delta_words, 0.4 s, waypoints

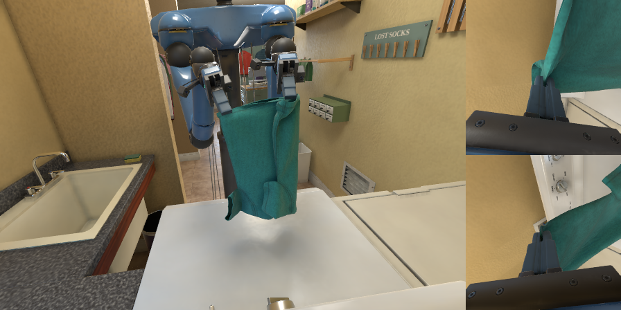R -27 117 541, 30 55 -78, -1 82 58, 3. L 136 94 547, -10 49 -87, 4 87 48, 4. Base. Camera 1478, -3 40 91, 100 7 0

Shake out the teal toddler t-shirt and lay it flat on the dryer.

R left 22 up 22 near 13 tipnear 3 cw 7 tipleft 8 open 1 L left 6 up 3 tipaway 2 ccw 11 tipright 1 close 4 B500500500
